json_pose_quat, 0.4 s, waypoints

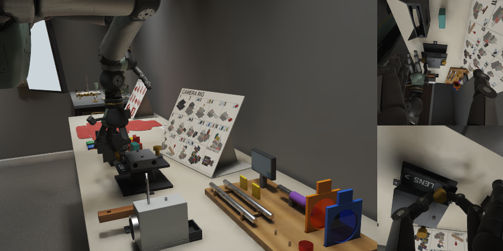R 354 118 96, -1 1 -100, -45 89 1, 20, tips 0 -20 144, 23 96 135, 0 18 146, -23 97 134. L 452 355 278, -1 -48 -88, 100 0 -1, 126, tips 0 76 145, 23 -74 147, 0 -74 147, -23 -74 147. Base. Camera 207 -990 406, 33 92 -21, 94 -35 -5
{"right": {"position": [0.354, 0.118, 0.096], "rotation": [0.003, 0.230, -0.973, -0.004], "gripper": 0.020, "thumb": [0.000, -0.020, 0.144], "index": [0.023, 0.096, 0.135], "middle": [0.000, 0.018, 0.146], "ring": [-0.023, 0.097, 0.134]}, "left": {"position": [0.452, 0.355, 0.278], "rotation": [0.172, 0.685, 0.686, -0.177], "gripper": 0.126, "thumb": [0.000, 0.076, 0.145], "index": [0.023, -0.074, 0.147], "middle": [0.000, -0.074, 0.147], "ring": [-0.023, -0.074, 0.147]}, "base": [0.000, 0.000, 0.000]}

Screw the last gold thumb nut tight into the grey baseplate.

{"right": {"position": [0.353, 0.118, 0.097], "rotation": [0.000, 0.169, -0.986, 0.000], "gripper": 0.006, "thumb": [0.000, 0.019, 0.119], "index": [0.023, 0.084, 0.142], "middle": [0.000, -0.035, 0.101], "ring": [-0.023, 0.087, 0.141]}, "left": {"rotation": [0.171, 0.685, 0.686, -0.176]}}
